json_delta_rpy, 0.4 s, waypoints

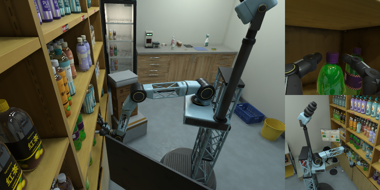R 940 225 862, 98 1 20, 1 -100 0, 45, tips 0 -37 176, 30 124 157, 0 32 178, -30 125 157. Base. Camera 274 1145 1832, 19 -83 -52, -97 -24 3

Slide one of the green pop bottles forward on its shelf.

{"arm": {"position": {"x": 3.5, "y": 0.3, "z": 0.5}, "rotation": {"roll": -0.1, "pitch": 0.3, "yaw": 0.1}, "grip": 0.22, "thumb": {"thumb_x": 0.0, "thumb_y": 6.2, "thumb_z": 0.0}, "index": {"index_x": 0.0, "index_y": 0.5, "index_z": 0.2}, "middle": {"middle_x": 0.0, "middle_y": -6.3, "middle_z": 0.0}, "ring": {"ring_x": 0.0, "ring_y": 0.2, "ring_z": -0.2}}}
